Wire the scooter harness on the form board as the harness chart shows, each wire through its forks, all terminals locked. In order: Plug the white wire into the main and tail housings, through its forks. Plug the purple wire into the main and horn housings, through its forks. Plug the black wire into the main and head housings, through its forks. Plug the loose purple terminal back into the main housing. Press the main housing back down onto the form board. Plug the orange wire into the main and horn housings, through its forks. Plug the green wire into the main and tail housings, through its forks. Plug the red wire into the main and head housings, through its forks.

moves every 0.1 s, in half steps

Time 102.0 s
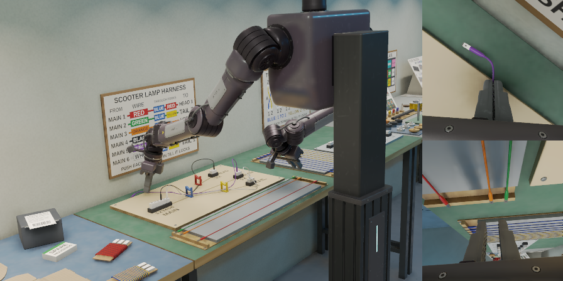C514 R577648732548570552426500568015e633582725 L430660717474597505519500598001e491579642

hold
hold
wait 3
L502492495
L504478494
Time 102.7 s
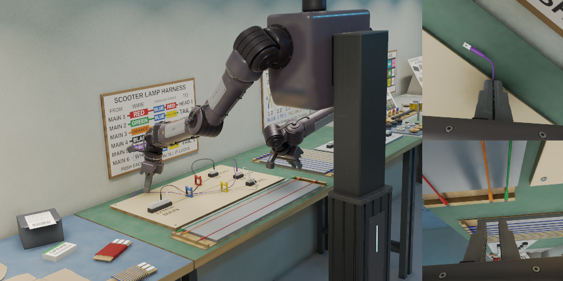C514 R577648732548570552426500568015e633582725 L430660717475597505519500598001e492580641

L504464494
L507458492500502500500
L514464479500510500500
L519476462500520500500
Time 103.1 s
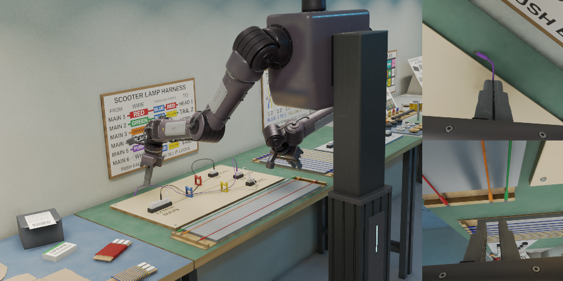C514 R577648732548570552426500568015e633582725 L432652715475597506522500597001e493584636

L521488447500526500500
L522496442500530500500
L523504439500532500500
L523508444500530500500
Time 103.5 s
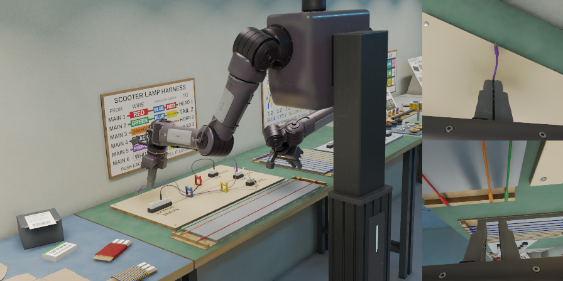C514 R577648732548570552426500568015e633582725 L436651703476596511543500590001e499591622

L523512457499522498500
L519518471499514498500
L516526483500508500500
L514530493
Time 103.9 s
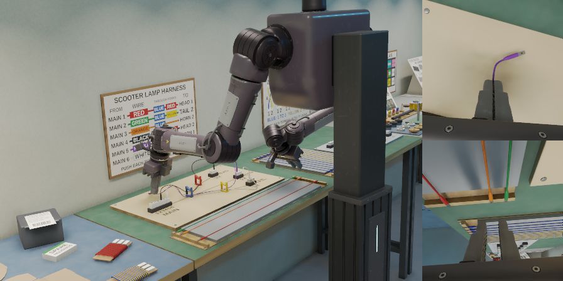C514 R577648732548570552426500568015e633582725 L440655696478597514554500584001e502594615

L512528496
L508520498
L506510499
hold
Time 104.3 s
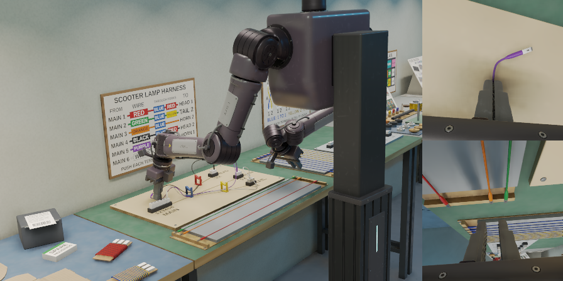C514 R577648732548570552426500568015e633582725 L442660696478597514554500584001e502594614

hold
hold
L501498497500500500511
hold
hold
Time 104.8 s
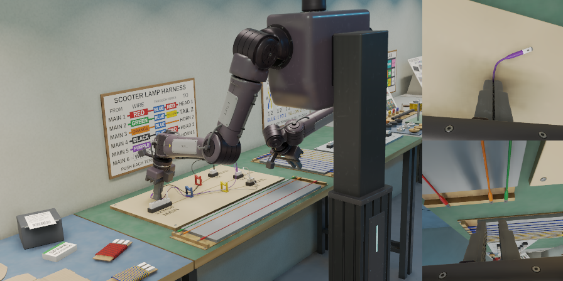C514 R577648732548570552426500568015e633582725 L442660696478597514554500584001e502594614

hold
hold
hold
hold
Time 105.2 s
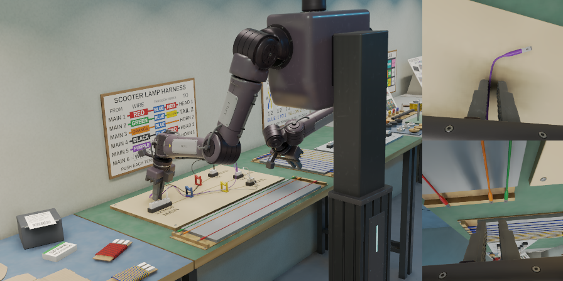C514 R577648732548570552426500568015e633582725 L442660696478597514554500584012e502594614

hold
hold
hold
hold
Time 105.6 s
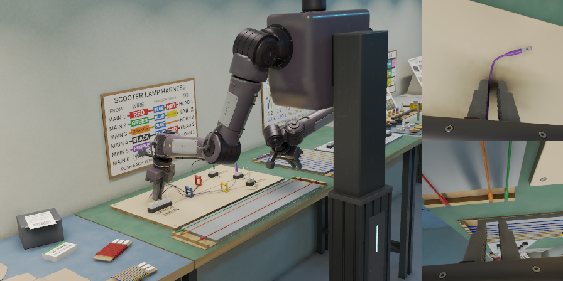C514 R577648732548570552426500568015e633582725 L442660696478597514554500584012e502594614

L502482499
L502466499
L502452499503498501500
L503444501506494504503
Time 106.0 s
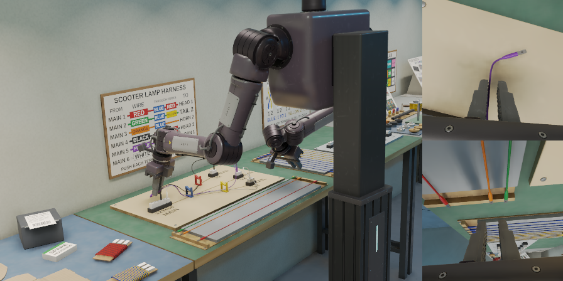C514 R577648732548570552426500568015e633582725 L442655696478597514554500584012e504595614

L501454502513488509500
L498470501520480513500
L498482501523478515500
L499488503525478514500e488496445
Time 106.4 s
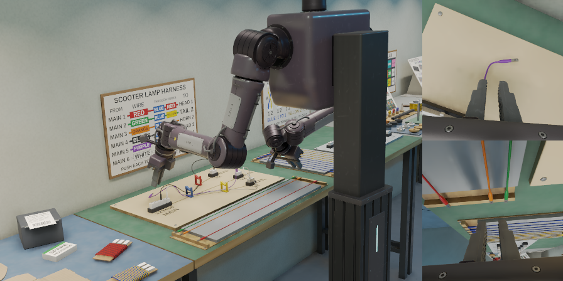C514 R577648732548570552426500568015e633582725 L442646696467591524543492590015e506596606

L499492503527478513500
L499492503528478511500
L499492503529478508500
L500490504530480507500
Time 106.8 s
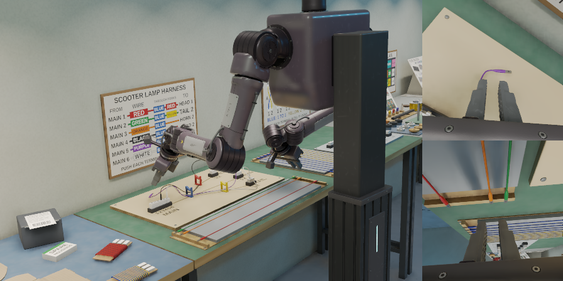C514 R577648732548570552426500568015e633582725 L441645697456584534530478593015e505595596

L498490505530482503500
L498492505531484496500
L498492505533486490500
L498492505531488487500
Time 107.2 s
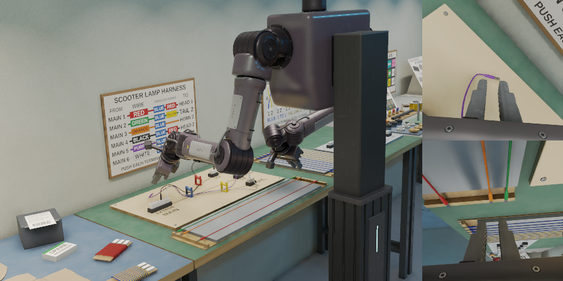C514 R577648732548570552426500568015e633582725 L441643699452574548515453587015e511596593

L497492504529492481500
L497494504526494476500e521508521
L498496505522496471500
L498496505518496469500
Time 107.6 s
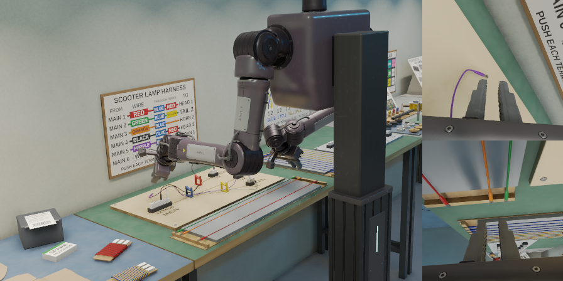C514 R577648732548570552426500568015e633582725 L440642700462571559501436577015e517598597

L498496505515496468500
L498498505513496467500
L498498505510494466500
L498500505507494465500
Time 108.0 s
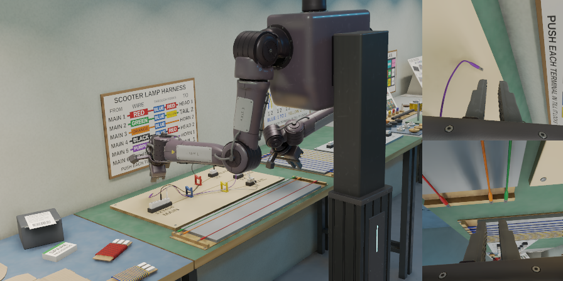C514 R577648732548570552426500568015e633582725 L439642701477572565481431570015e516598607

L498500505506492463500
L497500504505492464500
L500502504503490465500
L500504504501488466500
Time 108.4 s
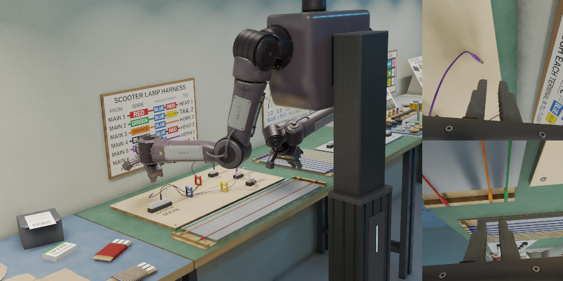C514 R577648732548570552426500568015e633582725 L439642703493574567458437565015e510596617

L500504504499486467500
L497504504499484467500
L497506504498484470500
L497506504498482470500
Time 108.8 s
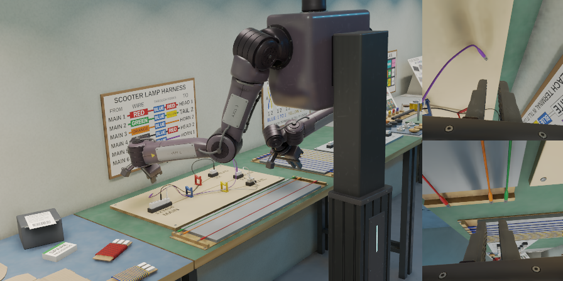C514 R577648732548570552426500568015e633582725 L438644704504575567436451559015e504593624

L498506505498480470500
L500508504496480470500
L500508504497478472500
L498508505497476472500
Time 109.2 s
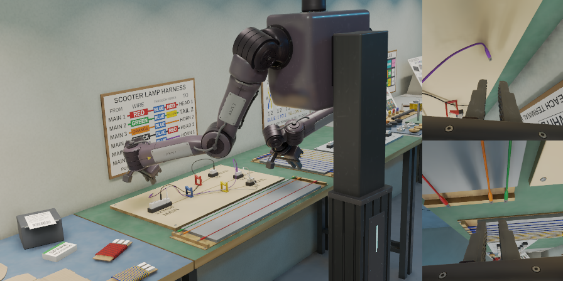C514 R577648732548570552426500568015e633582725 L437646705510574566420466550015e501591629

L500510504497476472500
L497512504498476474500
L497514504498476474500
L498512505498476474500
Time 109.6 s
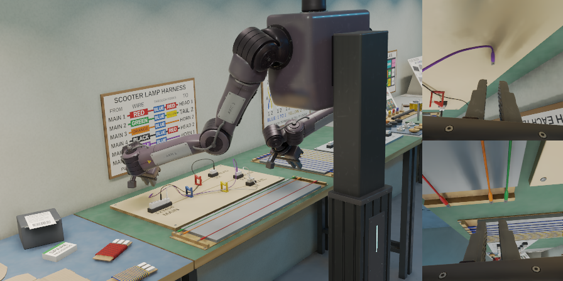C514 R577648732548570552426500568015e633582725 L437649707514573567406488532015e499589632

L499510503500480478500
L501508502501484484500
L500504500
L502500499499498498500
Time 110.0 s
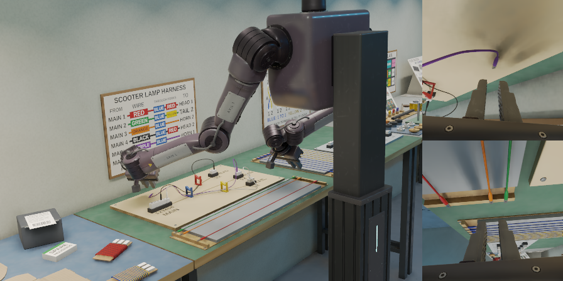C514 R577648732548570552426500568015e633582725 L436651708515571569402500521015e499588633

hold
hold
L501508497500504500500
L500518496501508502500
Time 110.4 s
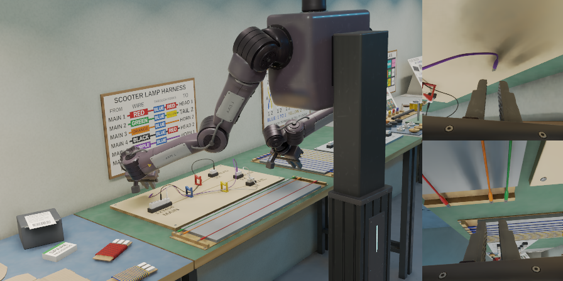C514 R577648732548570552426500568015e633582725 L436653707516571569403500523015e497588633

L498522496501508502500
L499520498500506500500
L501516497
L503514496
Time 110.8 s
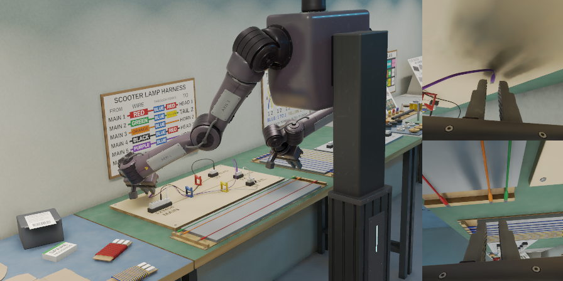C514 R576648732548570552426500568015e633582725 L436658707519571568403500526015e493585632

L503510496
L502506499
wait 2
L502498499500500500485
hold
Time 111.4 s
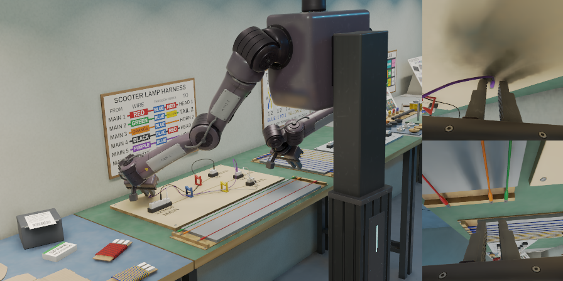C514 R577648732548570552426500568015e633582725 L436659707518571568403500526015e492585631

hold
hold
hold
hold
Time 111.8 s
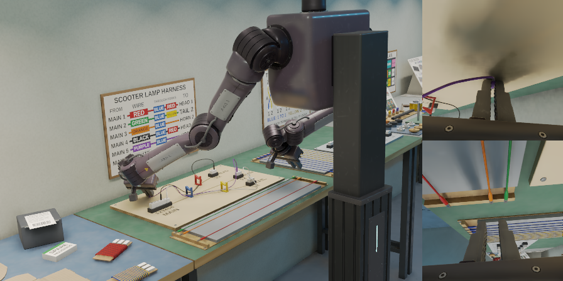C514 R577648732548570552426500568015e633582725 L435659707518571568403500526004e492585631

hold
hold
L505482497
L506466495
L508450494501502502500
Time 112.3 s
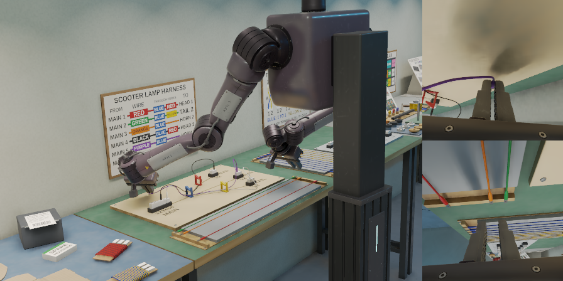C514 R577648732548570552426500568015e633582725 L436654706518571568403500526004e494586632

L508444494499504503500
L508448494496512511500
L505458493496520520500
L504470491495524525500
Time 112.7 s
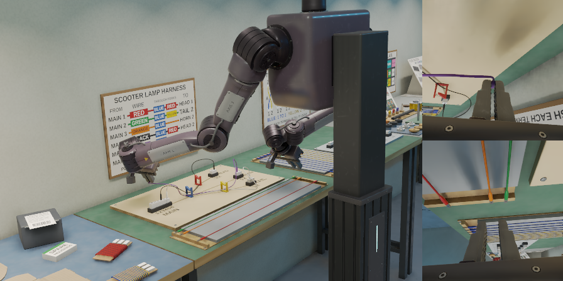C514 R577648732548570552426500568015e633582725 L437644705517575564407490536004e497587633

L504480491495524525500e496502488
L504486494495526525500
L503488492494526528500
L503488492494524528500
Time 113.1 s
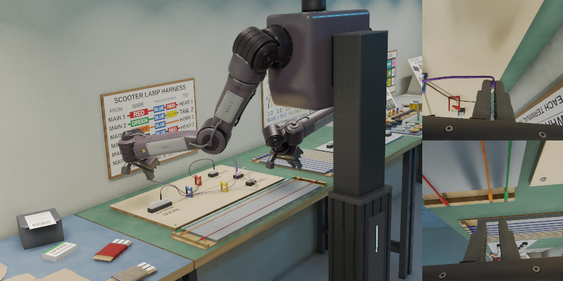C514 R577648732548570552426500568015e633582725 L437641704513581557420474554004e498588631

L505488493495524525500
L505488493495524525500
L504488494495524527500
L505488493495524527500
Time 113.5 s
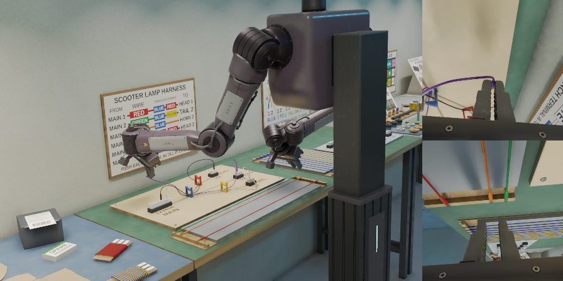C514 R577648732548570552426500568015e633582725 L438639702506585552438462569004e499590628

L505488493495524527500
L506490490495526527500
L506488490497526526500
L506488490496524524500
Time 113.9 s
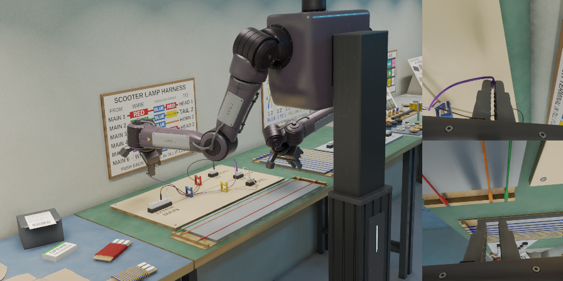C514 R577648732548570552426500568015e633582725 L439637701498587549461454580004e501592623

L508488489497524526500
L508488489497526526500
L510488488497526526500
L509488487499526525500
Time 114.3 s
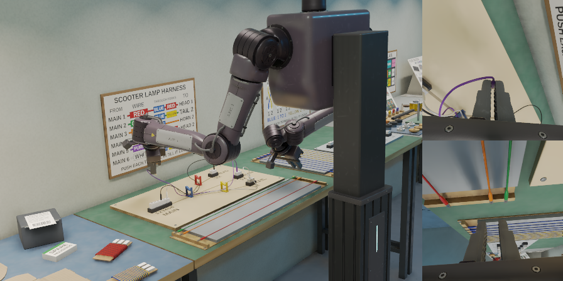C514 R577648732548570552426500568015e633582725 L441635698490587548486451586004e502594616

L511488486500526527500
L512488483500524527500
L513488482501526524500
L514488479501526524500
